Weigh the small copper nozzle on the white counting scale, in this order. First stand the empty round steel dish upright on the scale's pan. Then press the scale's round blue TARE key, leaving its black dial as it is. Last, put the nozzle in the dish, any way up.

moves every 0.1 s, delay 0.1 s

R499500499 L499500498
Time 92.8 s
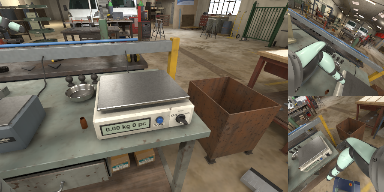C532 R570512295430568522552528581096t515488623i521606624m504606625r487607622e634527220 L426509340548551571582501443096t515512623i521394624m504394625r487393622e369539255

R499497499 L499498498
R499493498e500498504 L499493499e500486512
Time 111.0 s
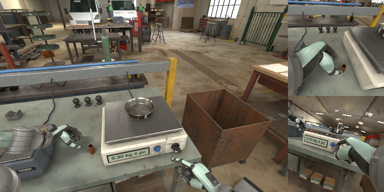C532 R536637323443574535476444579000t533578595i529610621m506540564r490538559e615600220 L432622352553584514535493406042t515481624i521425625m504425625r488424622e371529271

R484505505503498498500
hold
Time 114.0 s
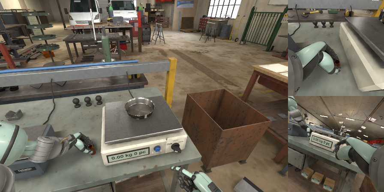C532 R537636313444574536471441576000t533578595i529609621m506540564r490538559e619598212 L441636355553584513534493406020t515474624i521440626m504437625r488445622e373541285

L500461498i500510497
L502452499
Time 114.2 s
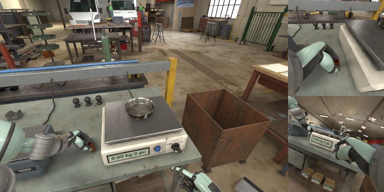C532 R537636313444574536471442576000t533578595i529609621m506540564r490538559e619598212 L441631354552584513535493406016t515470624i521438625m504439625r488444622e372538282

L505449502i499511496m500506498
L509450506
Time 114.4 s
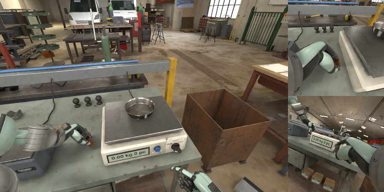C532 R537636313444574536471441576000t533578595i529609621m506540564r490538559e619598213 L442621355552584514535493406016t515469624i522439625m504439625r488444622e372533278

L513452509
L520456512
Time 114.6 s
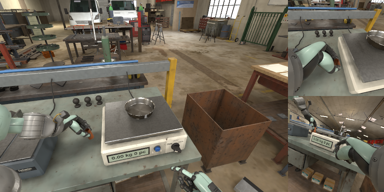C532 R537636313444574536471441576000t533578595i529609621m506540564r490538559e619598213 L444610356552584514535494406016t515470624i521439625m503439625r488444622e372527275

L526461514
L533468516
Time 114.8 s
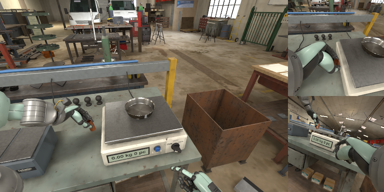C532 R537636313444574536471441576000t533578595i529609621m506540564r490538559e619598213 L448600359552584514535494407016t515470624i521439625m503439625r488444622e373523276

L538475518
L541483521
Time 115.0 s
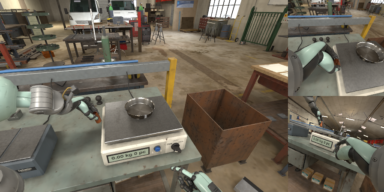C532 R537636313444574536471441576000t533578595i529609621m506540564r490538559e619598213 L455592363552584514535493407016t515470624i521439625m503439625r488444622e374525282

L542490524
L544495525
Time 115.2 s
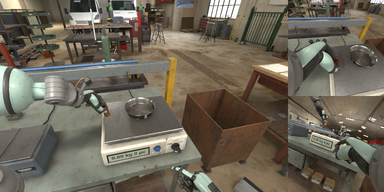C532 R537636313444574536471441576000t533578595i529609621m506540564r490538559e619598213 L464588368552584514535493407016t515470624i521439625m503439625r488444622e377531292

L544498525
L544499525
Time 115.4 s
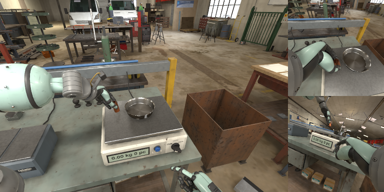C532 R537636313444574536471442576000t533578595i529609621m506540564r490538559e619598212 L474587374552584513535493407016t515470624i521439625m503439625r488444622e382539303

L543500524501501500500
L540504522
